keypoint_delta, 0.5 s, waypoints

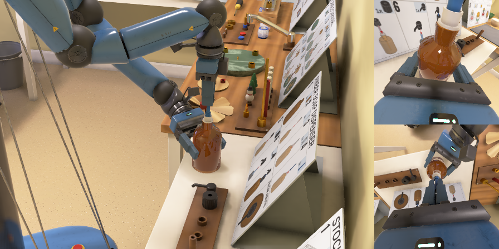R 61 624 1189, 0 100 0, 22 0 98, 8. L 66 769 1185, 53 34 -78, -83 0 -56, 80. Base. Camera 831, 1 51 86, 100 -1 0

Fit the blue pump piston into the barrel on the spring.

R500518500500500504498500495 L500500500508500506492500494 B500500500
